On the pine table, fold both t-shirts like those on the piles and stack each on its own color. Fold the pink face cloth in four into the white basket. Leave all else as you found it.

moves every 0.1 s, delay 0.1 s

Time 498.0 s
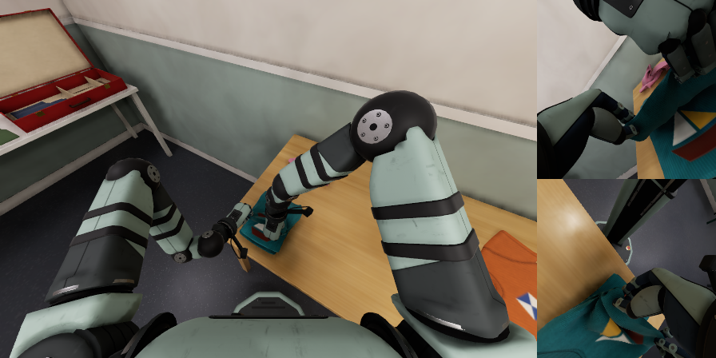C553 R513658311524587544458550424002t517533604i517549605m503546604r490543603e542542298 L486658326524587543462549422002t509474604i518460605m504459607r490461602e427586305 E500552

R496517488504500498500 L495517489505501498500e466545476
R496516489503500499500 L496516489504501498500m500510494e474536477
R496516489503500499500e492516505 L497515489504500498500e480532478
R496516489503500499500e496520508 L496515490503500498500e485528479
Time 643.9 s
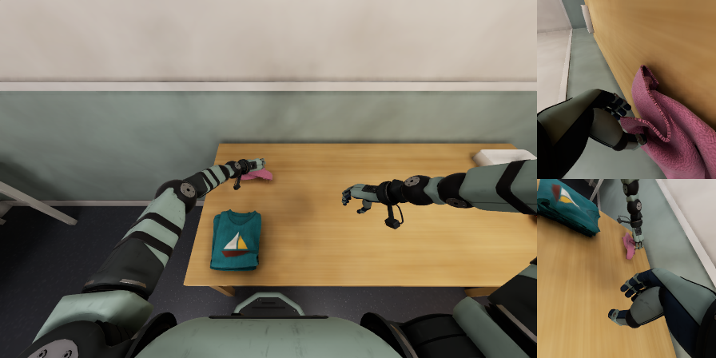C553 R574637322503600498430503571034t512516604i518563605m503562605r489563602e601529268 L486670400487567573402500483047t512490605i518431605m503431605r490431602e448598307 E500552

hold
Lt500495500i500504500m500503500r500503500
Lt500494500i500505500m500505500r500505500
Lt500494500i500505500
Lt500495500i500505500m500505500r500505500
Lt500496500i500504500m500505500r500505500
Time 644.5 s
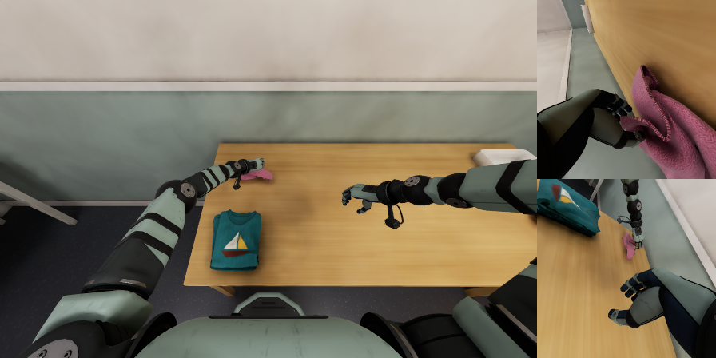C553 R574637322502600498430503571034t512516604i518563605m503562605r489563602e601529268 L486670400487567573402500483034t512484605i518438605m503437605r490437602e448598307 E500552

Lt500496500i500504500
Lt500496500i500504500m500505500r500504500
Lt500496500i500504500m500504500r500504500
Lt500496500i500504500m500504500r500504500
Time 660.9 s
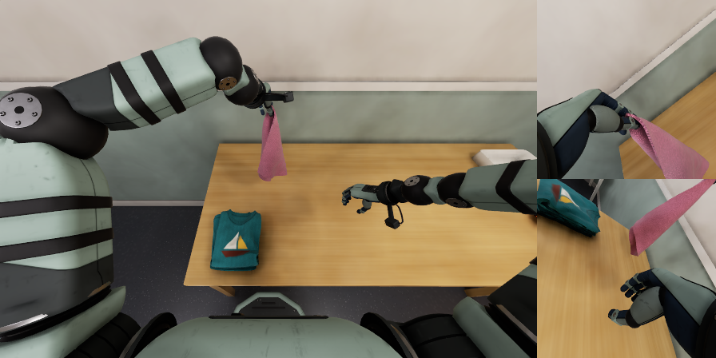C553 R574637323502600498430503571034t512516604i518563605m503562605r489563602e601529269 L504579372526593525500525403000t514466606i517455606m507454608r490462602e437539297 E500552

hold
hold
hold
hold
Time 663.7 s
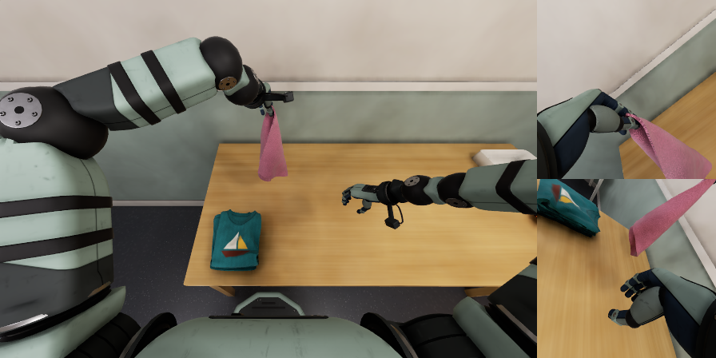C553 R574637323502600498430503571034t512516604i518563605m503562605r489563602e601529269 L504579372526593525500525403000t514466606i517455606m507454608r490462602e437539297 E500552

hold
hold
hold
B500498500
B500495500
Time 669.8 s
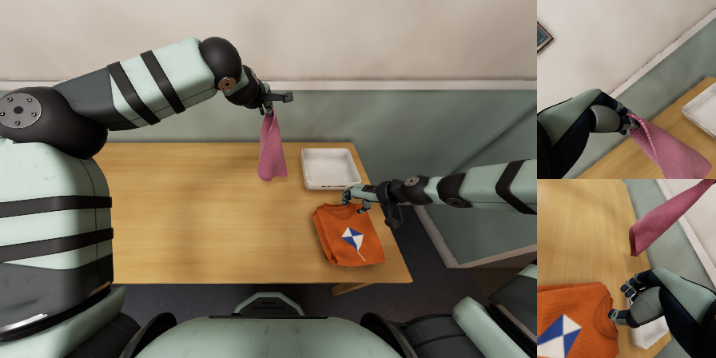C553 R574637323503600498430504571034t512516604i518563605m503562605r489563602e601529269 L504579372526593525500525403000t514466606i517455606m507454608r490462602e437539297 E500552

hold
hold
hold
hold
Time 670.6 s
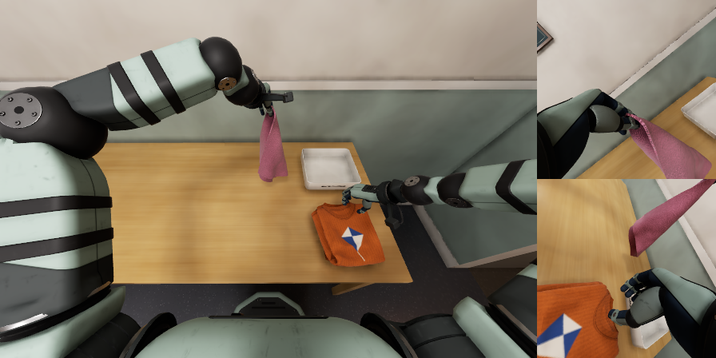C553 R574637323502600498430503571034t512516604i518563605m503562605r489563602e601529269 L504579372526593525500525403000t514466606i517455606m507454608r490462602e437539297 E500552

hold
hold
hold
hold
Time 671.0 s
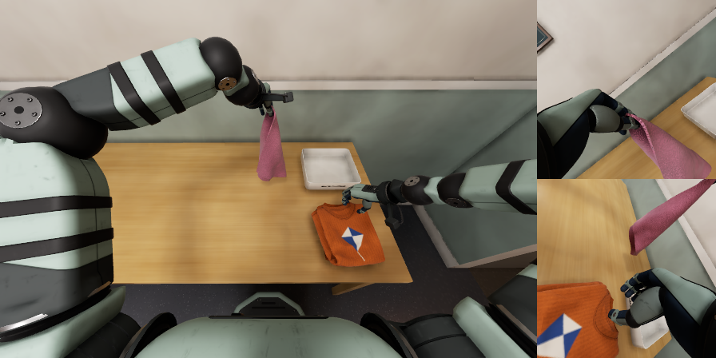C553 R574637323503600498430503571034t512516604i518563605m503562605r489563602e601529269 L504579372526593525500525403000t514466606i517455606m507454608r490462602e437539297 E500552

hold
hold
hold
hold
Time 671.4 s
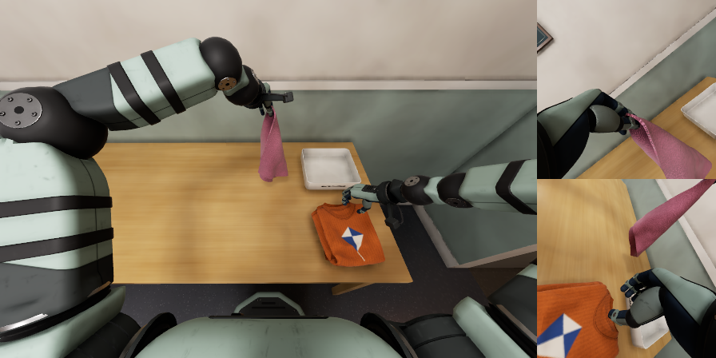C553 R574637323502600498430503571034t512516604i518563605m503562605r489563602e601529269 L504579372526593525500525403000t514466606i517455606m507454608r490462602e437539297 E500552

hold
hold
hold
hold
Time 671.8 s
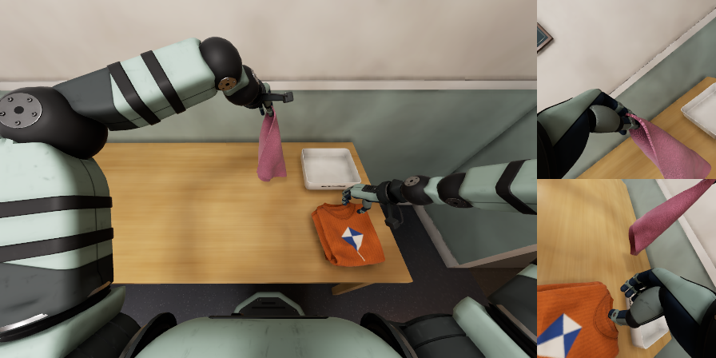C553 R574637323502600498430503571034t512516604i518563605m503562605r489563602e601529269 L504579372526593525500525403000t514466606i517455606m507454608r490462602e437539297 E500552

hold
hold
hold
hold
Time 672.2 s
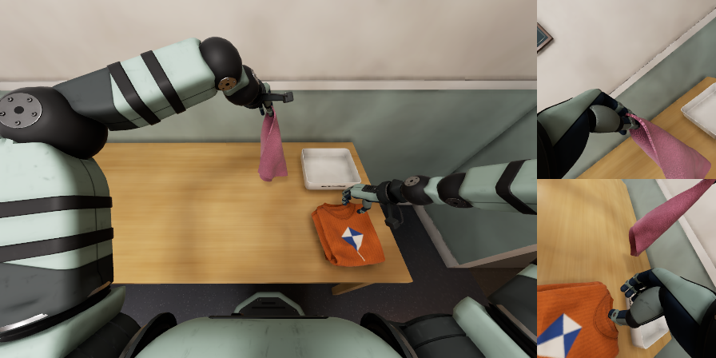C553 R574637323502600498430503571034t512516604i518563605m503562605r489563602e601529269 L504579372526593525500525403000t514466606i517455606m507454608r490462602e437539297 E500552

hold
hold
hold
hold
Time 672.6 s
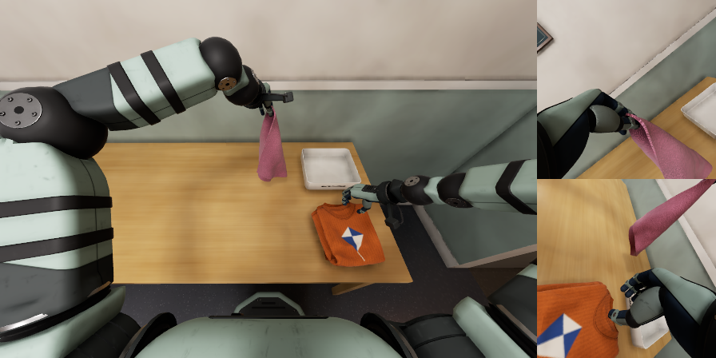C553 R574637323502600498430503571034t512516604i518563605m503562605r489563602e601529269 L504579372526593525500525403000t514466606i517455606m507454608r490462602e437539297 E500552

R498498500500500501500 L498499498501502500500
R496498501499501502500 L497499497501505501500
R493497503499502503500 L496500496502508502500
R492497505498503505500 L496500495503511503500
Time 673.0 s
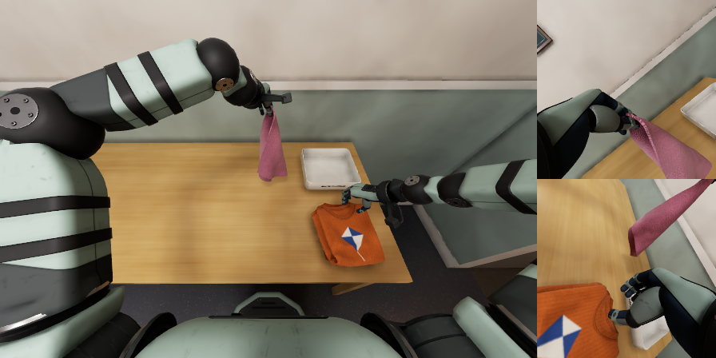C553 R573636323500600497430503572034t512516604i518563605m503562605r489563602e601530269 L504579372526593524495526404000t514466606i517455606m507454608r490462602e434540297 E500552

R491496506498504506500 L495501494503513503500
R490496506497504506500 L495500493503514503500
R490496507497504506500 L495500493503515503500
R490496507498504507500 L495500493503515504500
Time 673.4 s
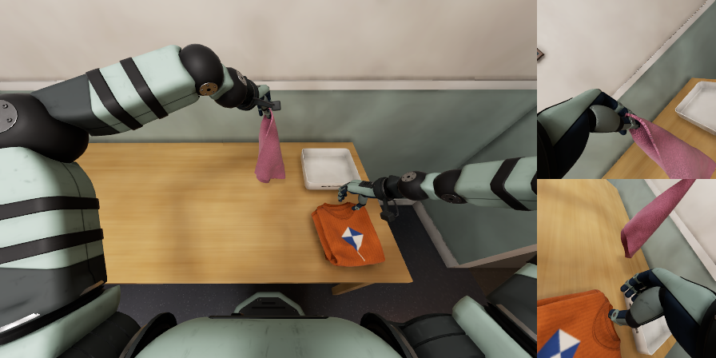C553 R569635326492599493434500575034t512516604i518563605m503562605r489563602e602532270 L503579369526594524476530408000t514466606i517455606m506455608r490462602e427541295 E500552

R490496506498503507500 L495501494503515504500
R491496506497503507500 L496501493504515503500
R491497507497504506500 L496501493504515503500
R490497507498504506500 L495500494503514503500
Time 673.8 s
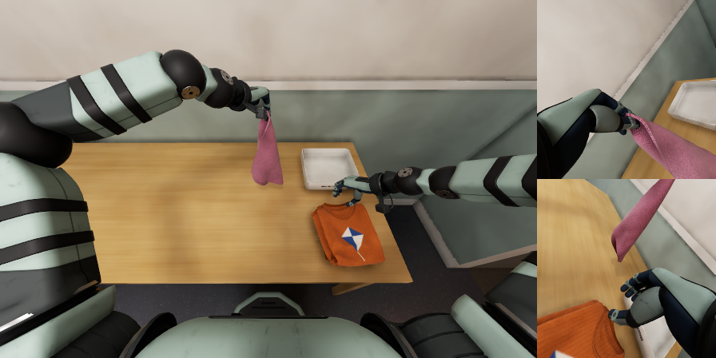C553 R565634329482598490438496579034t512516604i518563605m503562605r489563602e603534272 L501580367526594523455533417000t514466606i517455606m506455608r490462602e421543294 E500552

R490497506498504507500 L495500494503514504500
R490497506497504507500 L495500493503515504500
R491498506497504507500 L495500493503515504500e493507500
R490497506498504507500 L495500494503515503500
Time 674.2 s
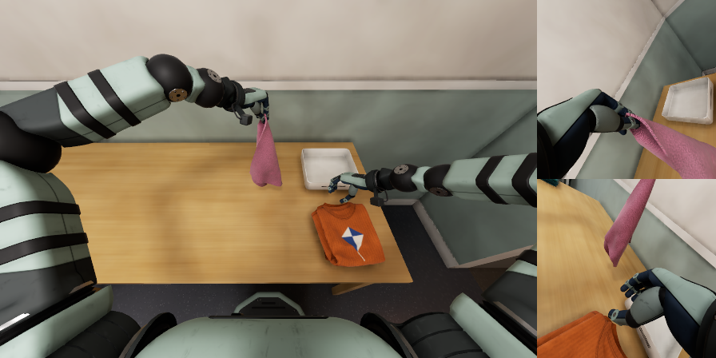C553 R561633332472595488444494582034t512516604i518563605m503562605r489563602e605537274 L499581365525594521437533430000t515466606i517455606m506455608r490462602e417545293 E500552

R490498506498504506500 L496501494503515503500
R490498507498503506500 L496501493503515503500
R490498506497503507500 L496501493504514504500
R491498506497504507500 L495500494504514504500
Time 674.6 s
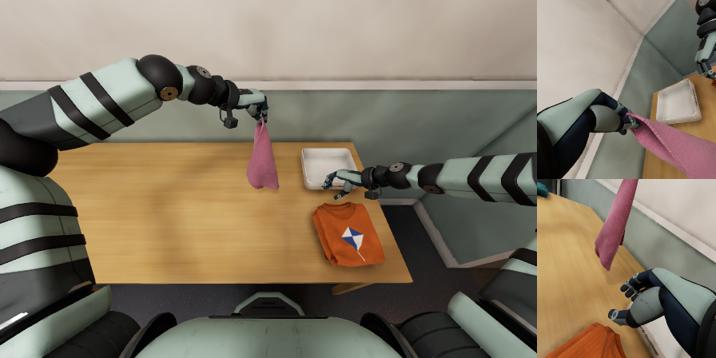C553 R556632336461591486449492586034t512516604i518563605m503562605r489563602e606541276 L498581362525595521420532449000t515466606i517455606m506456608r490462602e416546292 E500552

R491498506498504506500 L496499494503515504500
R491499506498504506500 L496500493503515503500
R490499507497504507500 L496501493503515503500
R490499507497504507500 L495501494503515504500
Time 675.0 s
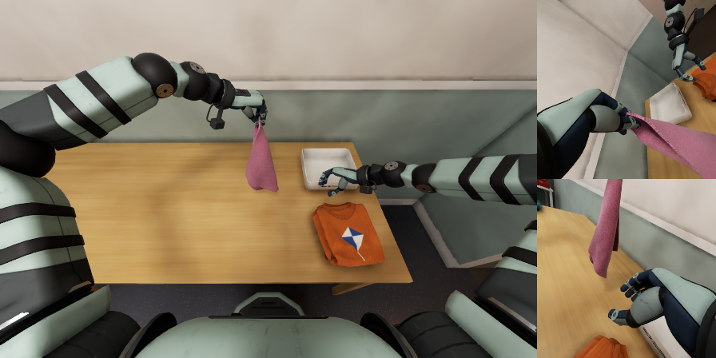C553 R553632339453587485455491589034t512516604i518563605m503562605r489563602e607544278 L496581361525595520411530466000t515466606i517455606m506456608r490462602e415546292 E500552

R490499506498504507500 L496500494503515504500
R491499506498504506500 L496501493503514504500
R491499506498504506500 L496500493504514503500
R490500505498504507500 L496500493503515503500
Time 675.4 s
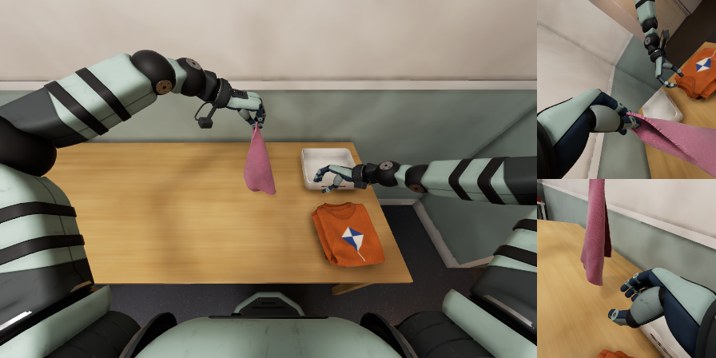C553 R549631342444582485461490591034t512516604i518563605m503562605r489563602e607548280 L495582358523595519404526487000t516466606i517455606m506457607r490462602e417545292 E500552

R490500506497504507500 L496500493503515503500
R491500506497503507500 L496501493503515503500
R491500506498503506500 L496501494503515503500
R491500506498504506500 L496501494503515503500
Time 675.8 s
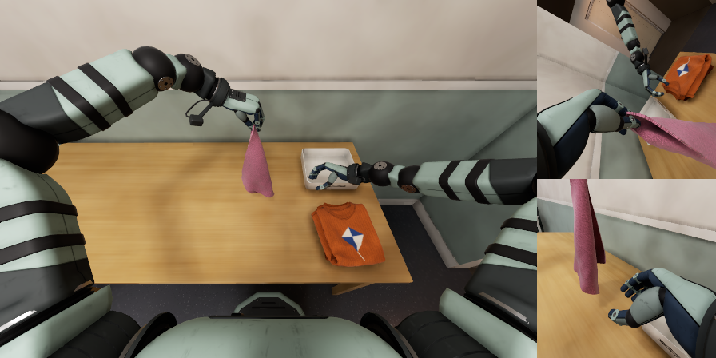C553 R545632345436575484466490594034t512516604i518563605m503562605r489563602e607552283 L493583356523595519403522509000t516466606i517454606m506457607r490462602e420543293 E500552

R490500506498504506500 L496500493502515503500
R490500505497504507500 L496501493502515503500
R490500506497504507500 L495501493503515503500
R490500506498504507500 L496501493503515503500
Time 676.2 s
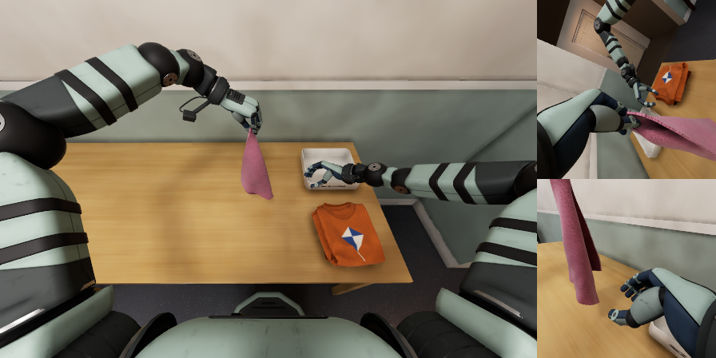C553 R540632348428568486473491596034t512516604i518563605m503562605r489563602e607556285 L492583354523596517406517531000t516466606i517454606m506457607r490462602e424541294 E500552

R490500506498504506500 L496500494503515503500
R490500506498504506500 L496500494503515502500
R491501506497504506500 L496501493503515502500
R490501505497503507500 L496501493503515503500
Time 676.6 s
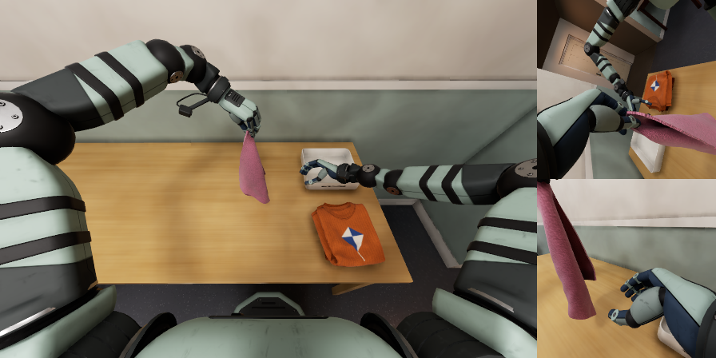C553 R536632351421561488479492597034t512516604i518563605m503562605r489563602e606560287 L490583352523596516415512551000t517466606i517454606m506458607r490462602e428539294 E500552

R490501506498503507500 L496501493503515503500
R490501506498504507500 L496501493503515503500
R490501505498504506500 L496501493503515503500
R490501505497504506500 L495500493503515503500
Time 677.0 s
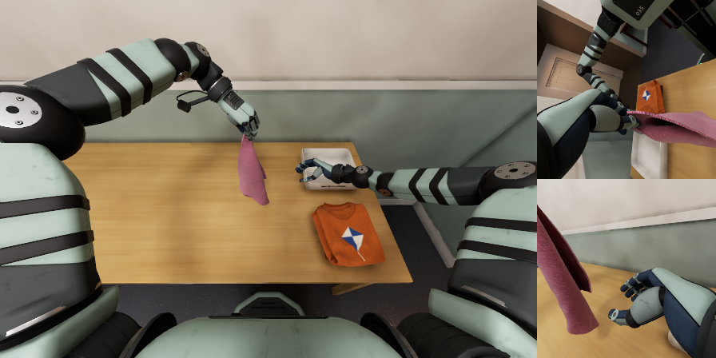C553 R532633354415551490485494599034t512516604i518563605m503562605r489563602e604565290 L489584349523596515430505571000t517466606i517454606m506458607r490462602e434537294 E500552

R490501506497504506500 L495501493502515503500
R490502506497504507500 L496501493503515503500
R490502506498504507500 L496501494503515503500
R491502505498504506500 L496500494503515503500
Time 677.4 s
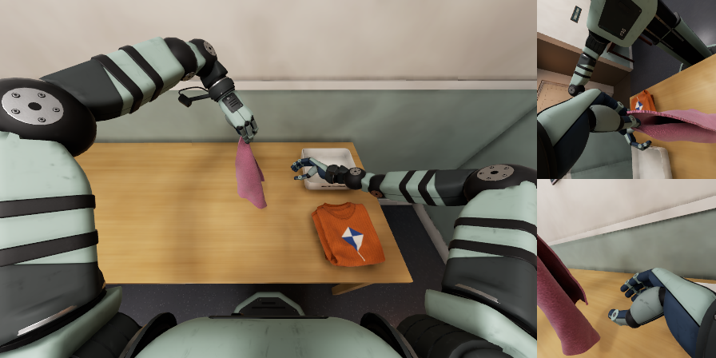C553 R528633357410542493491497600034t512516604i518563605m503562605r489563602e603570292 L487585347522597514447500584000t517466606i517454606m506458607r490462602e439535294 E500552

R491501505498503506500 L496501494502514503500
R491501504498503506500 L496501493502513502500
R493502503498503504500 L497500494502510502500
R495501502499502502500 L498499496502506501500e510499501
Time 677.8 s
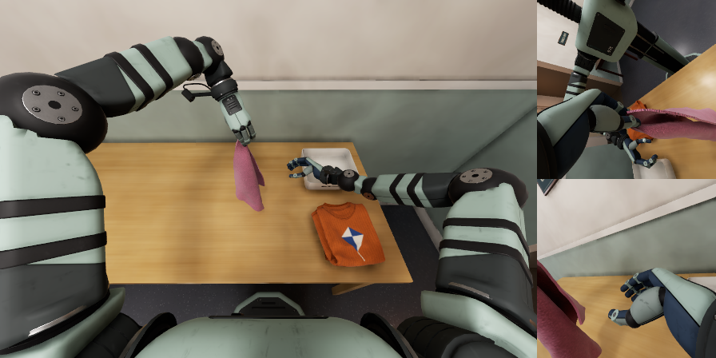C553 R524634359407536496495500600034t512516604i518563605m503562605r489563602e601574294 L486585345521597513462496592000t517465606i517454607m506458607r490462602e442534294 E500552

L499500497501503501500
L499500498
hold
hold
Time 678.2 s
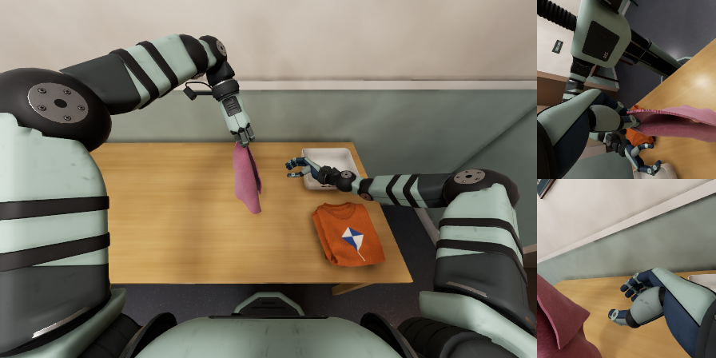C553 R524634360406535497496500600034t512516604i518563605m503562605r489563602e600574295 L486585345520597513465494594000t517465606i517454607m506458606r490462602e444534294 E500552

hold
hold
hold
R499499498 L500500498
